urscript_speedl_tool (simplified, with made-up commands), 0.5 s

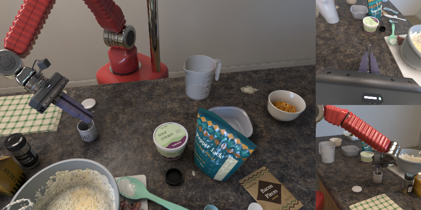R -252 535 498, 72 67 -18, -24 0 -97, 7. Camera 1547, -3 70 71, 100 5 0

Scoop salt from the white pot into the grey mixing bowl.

speedl(in_tool([-0.001, 0.003, 0.028, 0.00, -0.64, 0.00]), a=5)
rq_move(255)
